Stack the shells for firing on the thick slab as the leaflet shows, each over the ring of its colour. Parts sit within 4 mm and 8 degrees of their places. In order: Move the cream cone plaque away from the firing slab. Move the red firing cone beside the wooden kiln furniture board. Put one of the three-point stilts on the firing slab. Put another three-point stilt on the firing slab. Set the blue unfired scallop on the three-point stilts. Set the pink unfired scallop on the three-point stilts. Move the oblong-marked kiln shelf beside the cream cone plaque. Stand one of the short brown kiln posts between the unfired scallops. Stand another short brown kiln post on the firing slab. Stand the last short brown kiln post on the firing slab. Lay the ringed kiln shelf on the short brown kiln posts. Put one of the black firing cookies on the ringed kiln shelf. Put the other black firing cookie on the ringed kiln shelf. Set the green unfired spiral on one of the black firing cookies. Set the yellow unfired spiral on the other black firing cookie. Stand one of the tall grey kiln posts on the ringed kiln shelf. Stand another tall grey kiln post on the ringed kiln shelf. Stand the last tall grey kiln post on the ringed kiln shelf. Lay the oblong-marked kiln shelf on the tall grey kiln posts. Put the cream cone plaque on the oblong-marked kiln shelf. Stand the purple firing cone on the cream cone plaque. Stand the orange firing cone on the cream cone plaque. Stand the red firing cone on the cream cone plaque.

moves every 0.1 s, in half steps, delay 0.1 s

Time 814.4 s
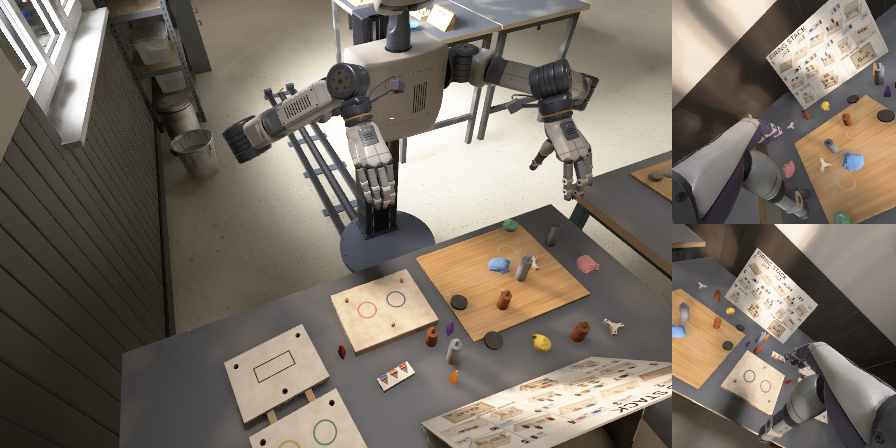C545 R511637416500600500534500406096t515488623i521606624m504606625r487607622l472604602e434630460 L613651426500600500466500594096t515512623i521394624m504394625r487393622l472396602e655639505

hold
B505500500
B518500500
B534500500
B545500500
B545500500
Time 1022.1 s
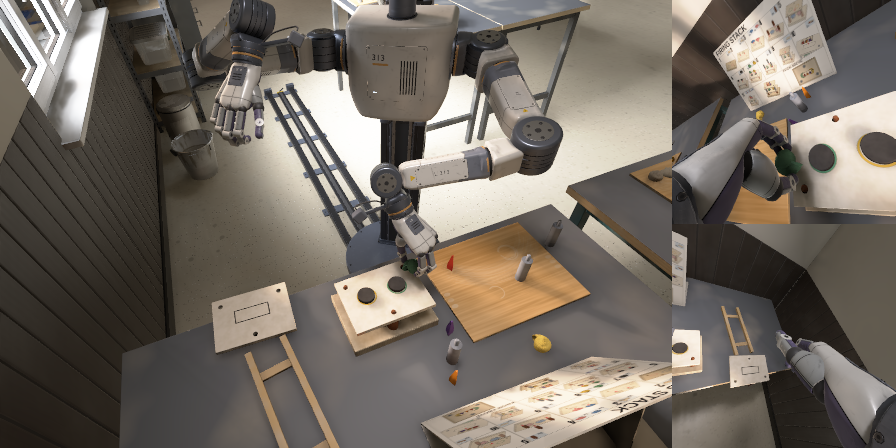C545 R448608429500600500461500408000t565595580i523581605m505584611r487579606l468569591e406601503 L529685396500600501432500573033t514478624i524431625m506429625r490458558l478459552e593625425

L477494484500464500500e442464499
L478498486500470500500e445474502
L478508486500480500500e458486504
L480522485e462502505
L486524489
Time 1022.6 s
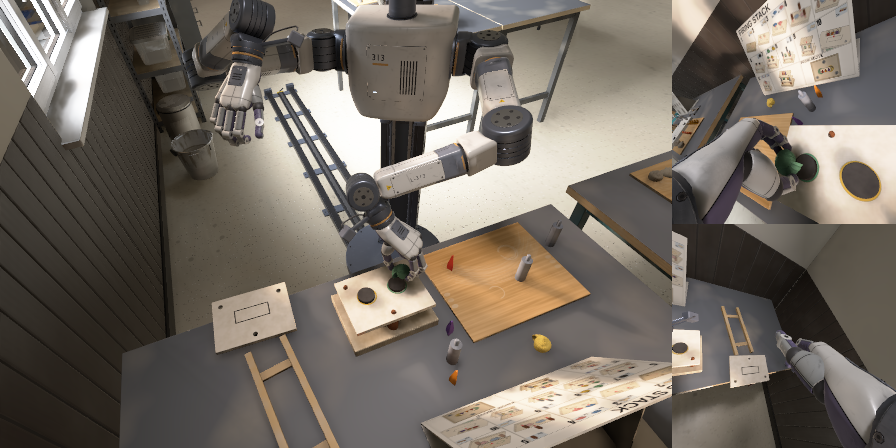C545 R448608429500600500461500408000t565595580i523581605m505584611r487579606l468569591e406601503 L522685392500600500414500551033t514478624i524431625m506429625r490458558l478459552e578618425

hold
L497502499498500501500
Lt502493499
hold
L500502500
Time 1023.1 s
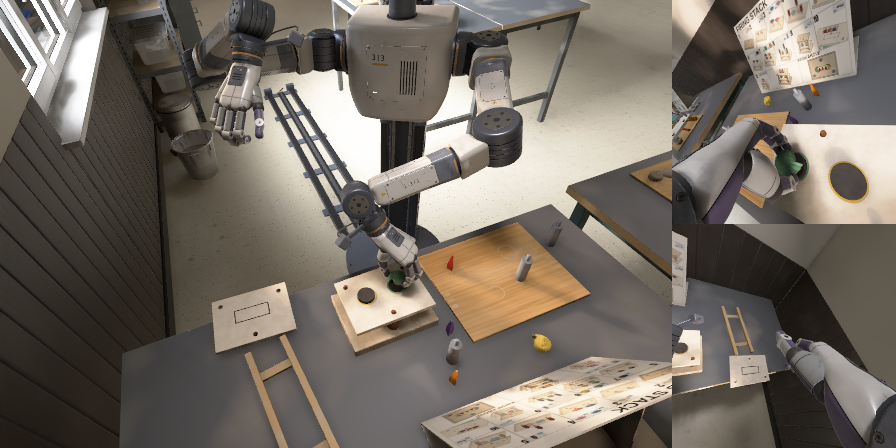C545 R448608429500600500461500408000t565595580i523581605m505584611r487579606l468569591e406601503 L520688391500600500414500550033t515478624i524431625m506429625r490458558l478459552e575619426

L500504500500504500500
L500506500499506498500
L500510500
L500514500497502499500
hold
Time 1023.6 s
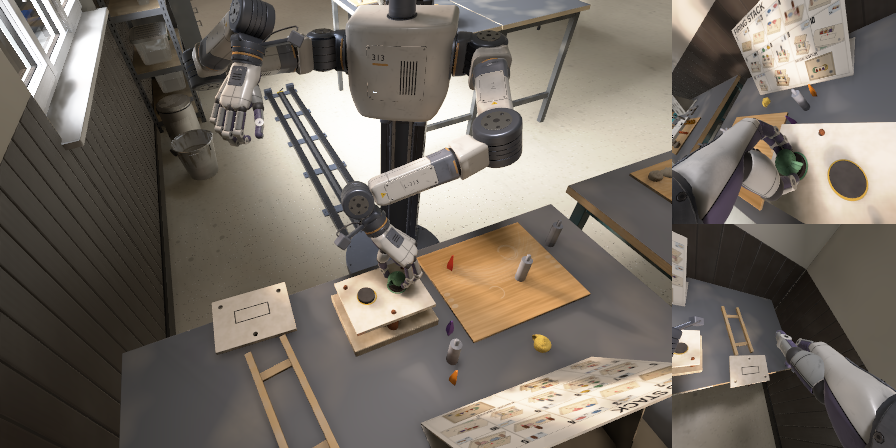C545 R448608429500600500461500408000t565595580i523581605m505584611r487579606l468569591e406601503 L520689391501600499415501553033t516478624i524430625m506429625r490458558l478459552e575619426

L500504500t500495499m500502500
Lt500498500i500501500m500501500
Lt500501500i500499500m500499500
Lt500503500i500497500m500497500
Lt500505500i500495500m500495500
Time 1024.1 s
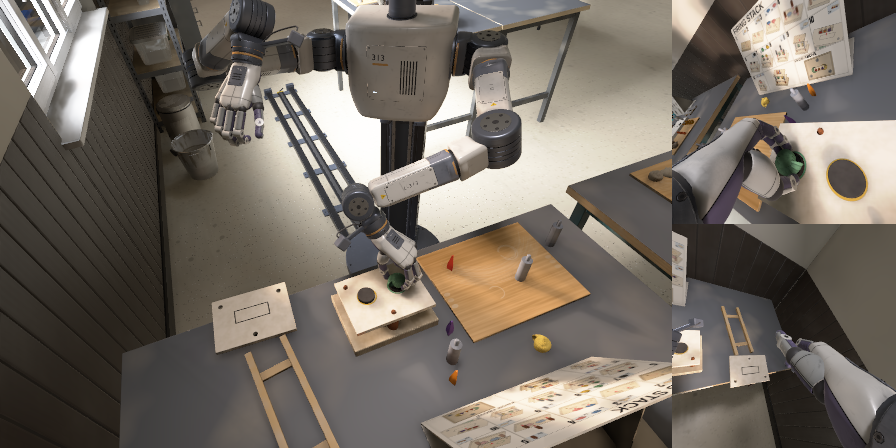C545 R448608429500600500461500408000t565595580i523581605m505584611r487579606l468569591e406601503 L520690391501600498415501553034t516478625i524430626m507429625r490458558l478459552e575620426

Lt500508500i500491500m500492500r500502503l500501502
Lt500506500m500494500r500502504l500502505
Lr500503504
Lr500502503l500500503
Lr500500502l501500502
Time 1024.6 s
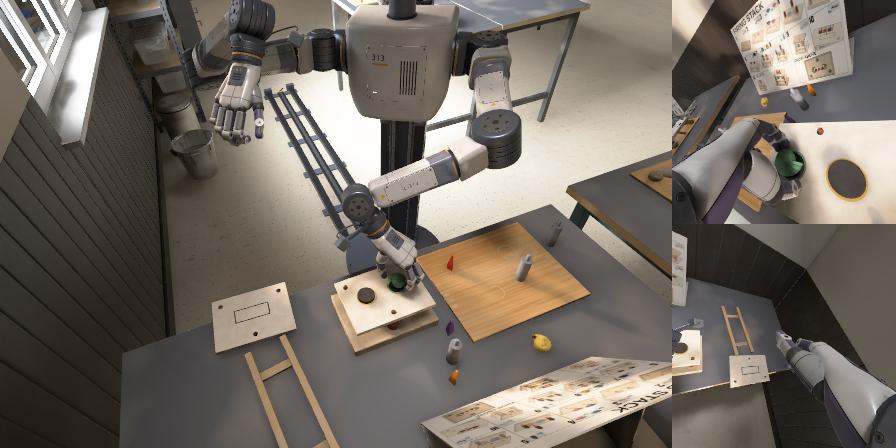C545 R447608429500600500461500408000t565595580i523581605m505584611r487579606l468569591e406601503 L520690391501600498415501553050t516486625i524421626m507421625r490460561l478460556e575620426

Lt499500500i499500500r500500502
Lr500500502l501501502
Lr500500502
hold
Lr500499501
Lr500499501
L500490500t500501500i500498500m500498500
L502470499
L514450496
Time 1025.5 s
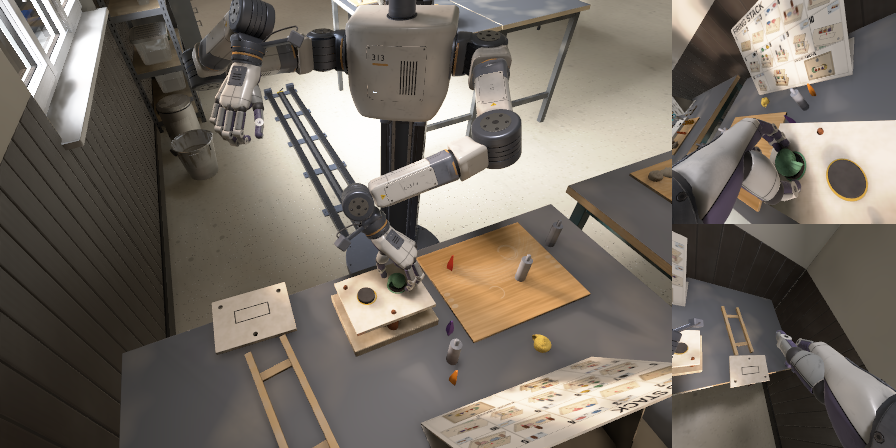C545 R447608429500600500461500408000t565595580i523581605m505584611r487579606l468569591e406601503 L520690391501600498415501553051t515486624i523420625m507420625r490460566l479461559e575620426

L534438488502502499500
L545446483502510499500
L542470482500524500500e559468494
L541496483501534502500e563476497
L551510478500540500500
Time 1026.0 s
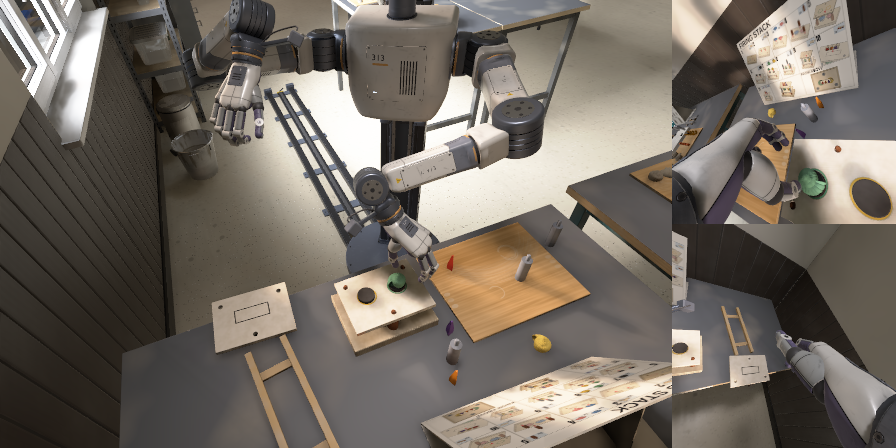C545 R448608429500600500461500408000t565595580i523581605m505584611r487579606l468569591e406602503 L528678388501600499420501559054t515487624i523418625m507419625r490460566l479461559e585612424

L563518475500540500500
L573522472500540500500
L577522470501540502500
L576520469500540500500e591496519
L574520469500538500500e586496523
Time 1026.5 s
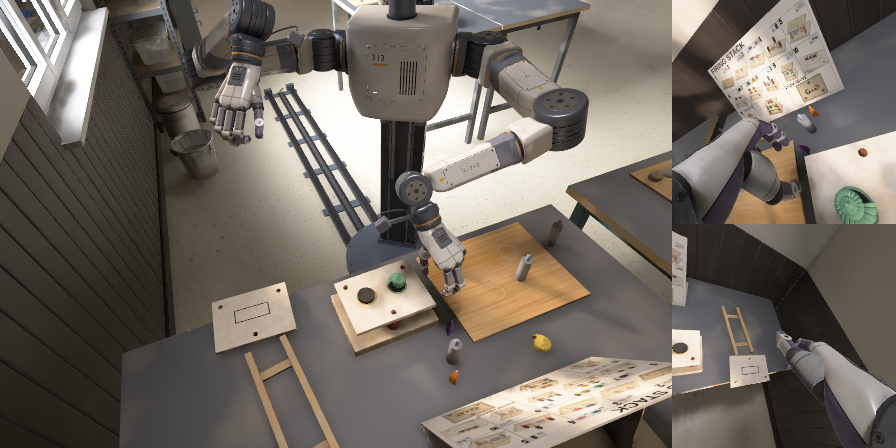C545 R448608429500600500461500408000t565595580i523581605m505584611r487579606l468569591e406601503 L543682381500600499445501583054t515487624i523418625m507419625r490460566l479461559e606611426

L574520469500540500500e586498528
L575522471500540500500e582504532
L577522470500540500500e576504535
L574522469501538502500e572504535
L574520469501538502500e565504535
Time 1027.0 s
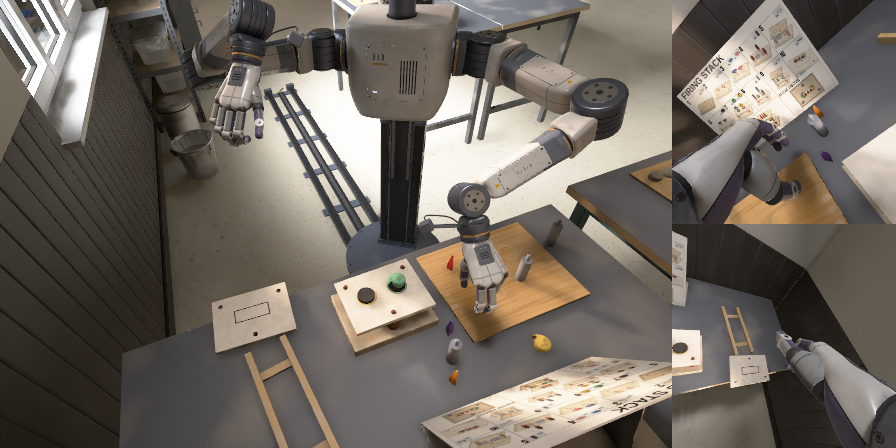C545 R447608429500600500461500408000t565595580i523581605m505584611r487579606l468569591e406601503 L562687374500600499477501597054t515487624i523418625m507419625r490460566l479461559e627611433

L574520469500540500500e559502536
L575522471500540500500e551502533
L577522470500540500500e543502530
L574522469500540500500e533500524
L567520473500540500500
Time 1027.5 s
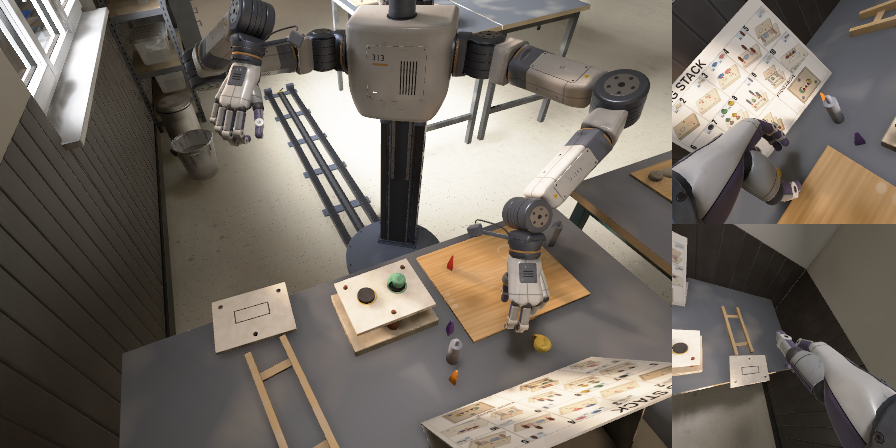C545 R447608429500600500461500408000t565595580i523581605m505584611r487579606l468569591e406601503 L581693366500600500511500599054t515487624i523418625m507419625r490460566l479461559e641611441

L556518478500540500500
L548518480500536500500
L550522479498530501500
L542528482498520501500
L533536486
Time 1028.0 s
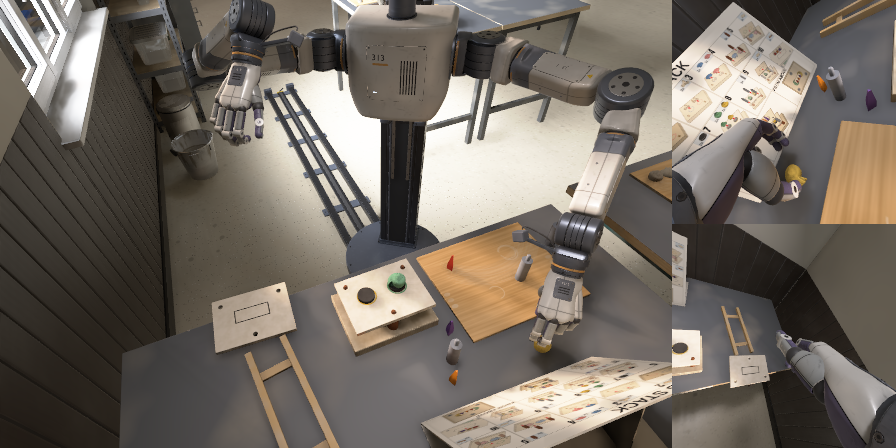C545 R447608429500600500461500408000t565595580i523581605m505584611r487579606l468569591e406601503 L595698360500600500542500591054t515487624i523418625m507419625r490460566l479461559e645613444

L519530493
L507516497
hold
hold
hold
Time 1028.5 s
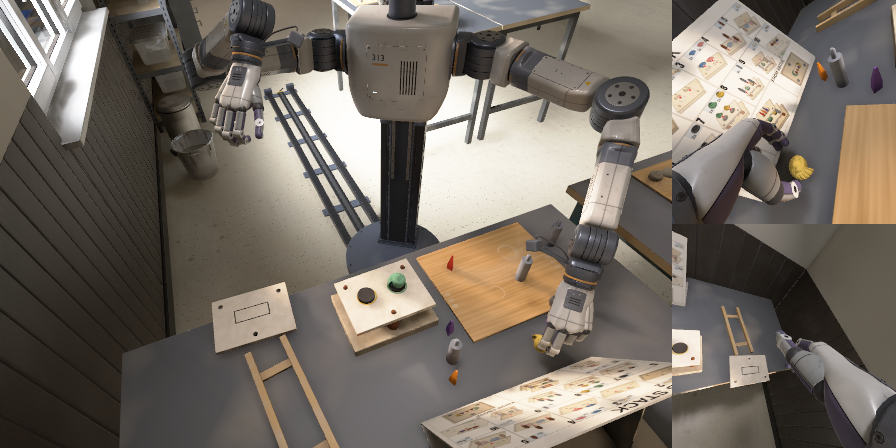C545 R447608429500600500461500408000t565595580i523581605m505584611r487579606l468569591e406601503 L600703358500600500545500589054t515487624i523418625m507419625r490460566l479461559e644617444

L499514503
L499526503502502499500
L501538502
L500540500
L500540500
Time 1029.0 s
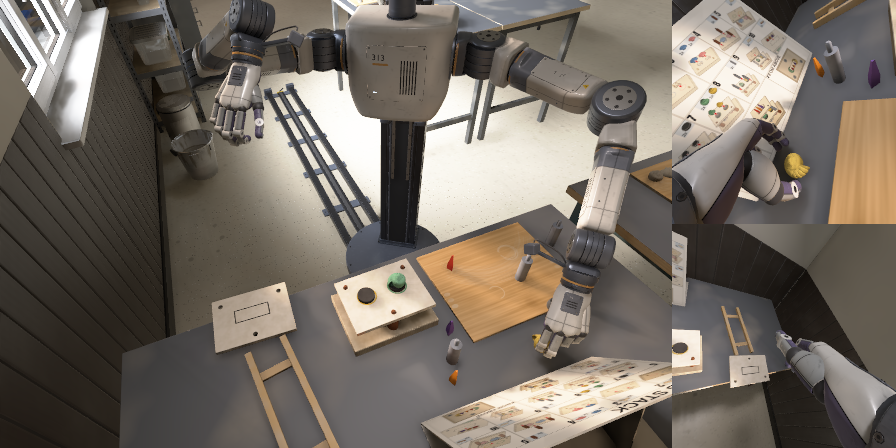C545 R447608429500600500461500408000t565595580i523581605m505584611r487579606l468569591e406601503 L600708358500600501546499589054t515487624i523418625m507419625r490460566l479461559e643619443

L500532500e488512493
L500518500
hold
hold
Lt500494500i500506500m500506500
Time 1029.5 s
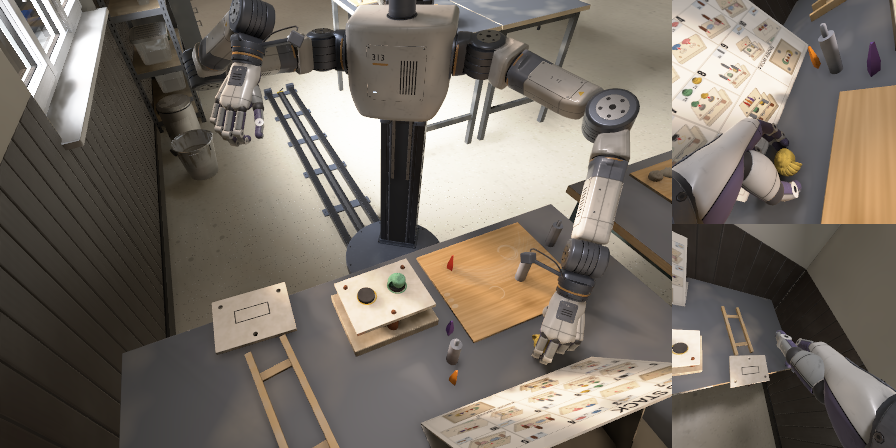C545 R447608429500600500461500408000t565595580i523581605m505584611r487579606l468569591e406601503 L600714358500600501546499589054t515487624i523418625m507419625r490460566l479461559e641622442

Lt500488500i500512500m500512500
Lt500488500i500512500m500512500
Lt500489500i500512500m500512500
Lt500499499i500500499m500500499
Lt501495498i500500499m500501498r500500498l500499498
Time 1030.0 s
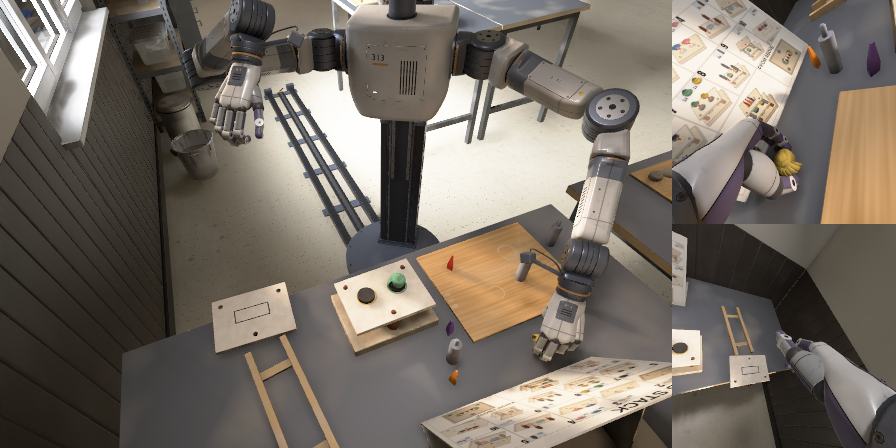C545 R447608429500600500461500408000t565595580i523581605m505584611r487579606l468569591e406601503 L600714358500600501546499589034t515479625i524431626m507430626r490460566l479461559e641622442

Lt501494498r500500497l500500497
Lt501492499i500504500m499505499
Lr500500497l501500498
Lt500494499r500500497l501499498
Lt500493499l501499498
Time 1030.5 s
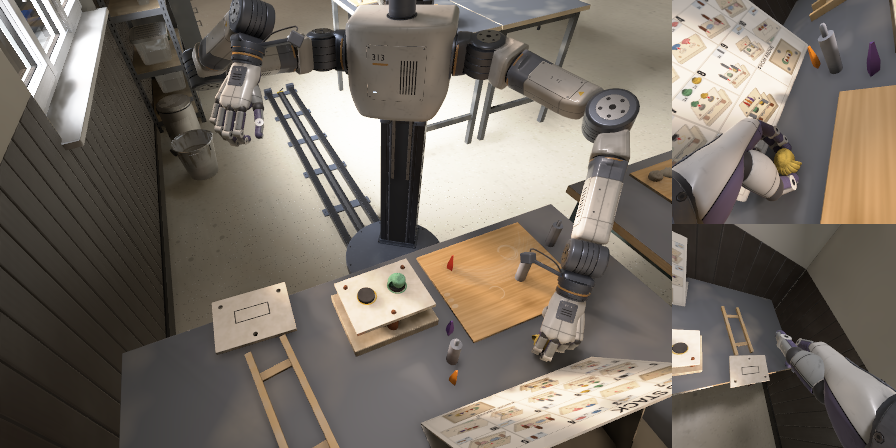C545 R447608429500600500461500408000t565595580i523581605m505584611r487579606l468569591e406601503 L600714358500600501546499589033t515477624i524430626m506429625r490460562l479461556e641622442

Lr500500497l500500498
L498488501l500500498
L496470500
L479450503500498500500t499493499m501504499r499499498
L456440510500494500500l500499499
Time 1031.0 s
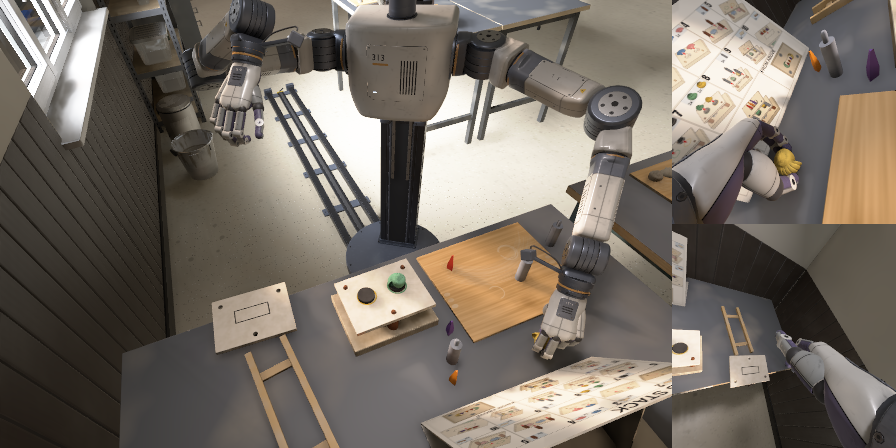C545 R448608429500600500461500408000t565595580i523581605m505584611r487579606l468569591e406601503 L599711358500600501546499589032t515477624i524431626m506429625r491460559l479460553e641621442

L443446516500484500500
L448466516499472498500e496480495
L445478515500462500500r500498499e493502494
L433480516500458500500e480506485
L416474520500458500500e467500476
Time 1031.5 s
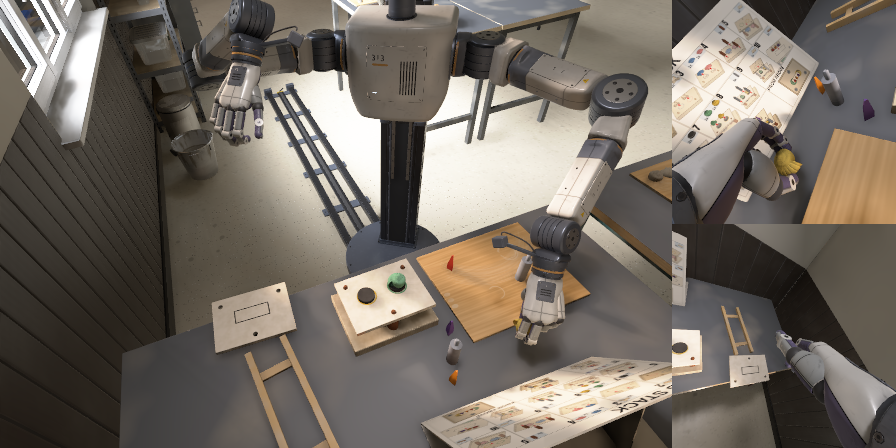C545 R447608429500600500461500408000t565595580i523581605m505584611r487579606l468569591e406602503 L586701362500600501527499596032t514477624i524431626m507429625r490458557l478459552e641614442

L408474521500458500500e451498466
L407476524500458500500e440500462
L406476522500460500500e436500464
L407474524500460500500e424496461
L408478526500460500500
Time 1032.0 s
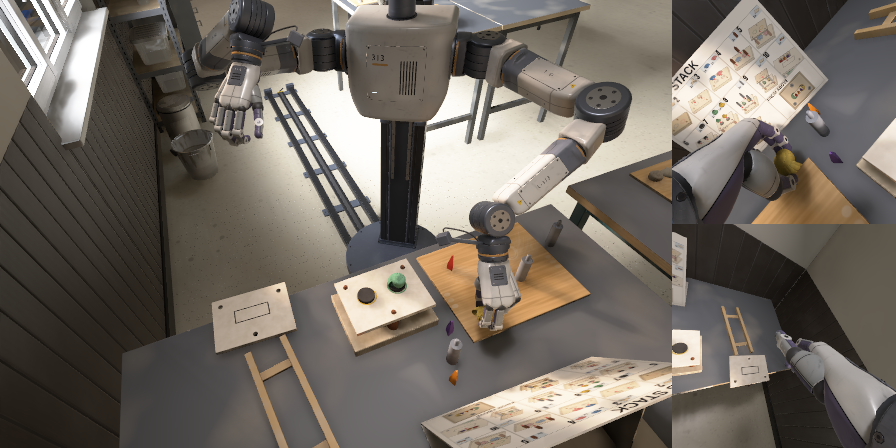C545 R447608429500600500461500408000t565595580i523581605m505584611r487579606l468569591e407601503 L563694368500600500491500600032t514477624i524431626m507429625r490457557l478459552e629614434

L407474524500458500500
L407476524500458500500
L407476524500460500500t501493498
L407476524502460499500e393498480
L407476524502460499500e382498485
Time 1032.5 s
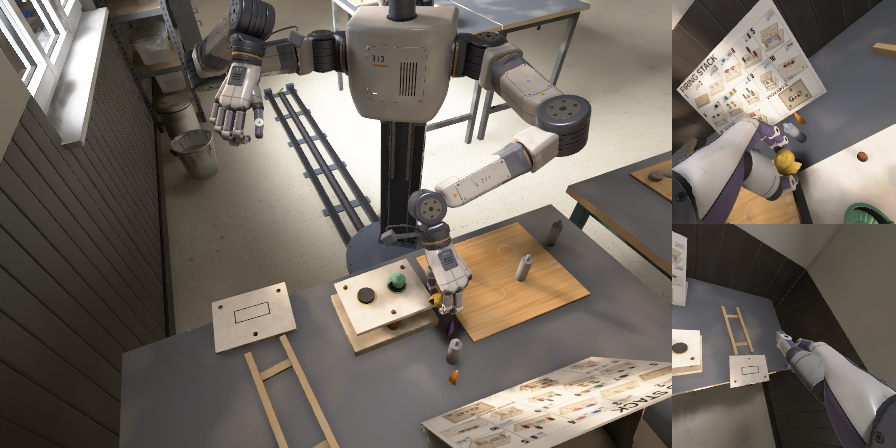C545 R447608429500600500461500408000t565595580i523581605m505584611r487579606l468569591e407602502 L540688374500600500457500590032t515477624i524431626m507429625r490457557l478459552e607615426

L407476524499460498500e382500494
L407476524499460498500e384508502
L408478526500460500500e385508510
L417480521500460500500e386508516
L434482516500460500500
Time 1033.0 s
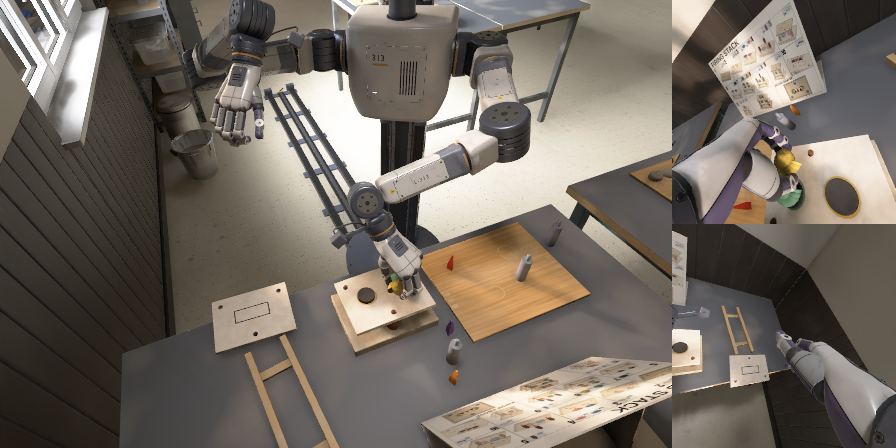C545 R447608429500600500461500408000t565595580i523581605m505584611r487579606l468569591e406602503 L517682381500600500428500569032t515477624i524431626m507429625r490457557l478459552e578616425

L443498516500464500500
L439514516500474500500
L445528515500486500500e427536532
L466538507e451538523
L488534503
